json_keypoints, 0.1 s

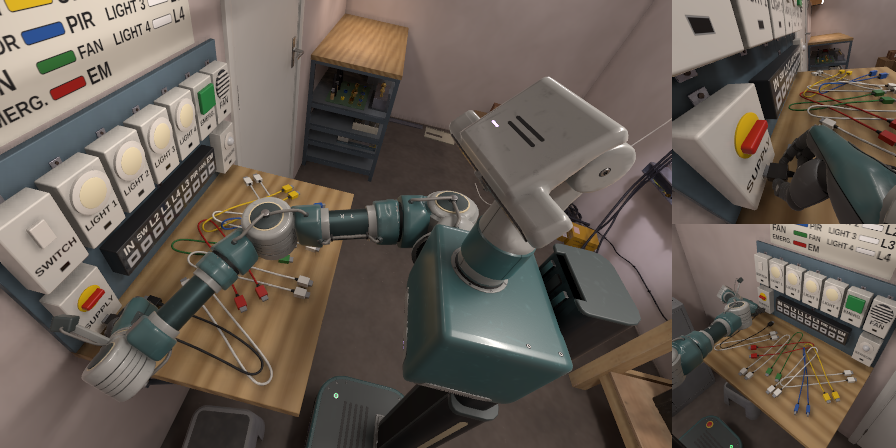R 667 69 63, 68 -5 -73, -8 -100 -1, 8, tips 13 32 123, 16 64 125, 7 46 62, -10 43 55, -22 42 51. Base. Camera 253 312 738, 3 -71 -71, -97 -19 15
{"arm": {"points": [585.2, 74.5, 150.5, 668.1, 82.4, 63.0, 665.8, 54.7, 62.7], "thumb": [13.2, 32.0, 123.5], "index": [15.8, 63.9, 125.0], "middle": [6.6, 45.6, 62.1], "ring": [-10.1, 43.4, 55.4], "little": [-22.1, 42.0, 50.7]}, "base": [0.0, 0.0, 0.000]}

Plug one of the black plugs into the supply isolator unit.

{"arm": {"points": [586.0, 74.3, 150.2, 668.5, 78.3, 62.5, 666.8, 58.3, 62.3], "thumb": [17.2, 58.0, 113.5], "index": [19.8, 37.9, 115.0], "middle": [6.6, 45.3, 62.4], "ring": [-10.4, 43.0, 55.4], "little": [-21.4, 41.3, 51.3]}, "base": [0.1, -0.1, 0.000]}
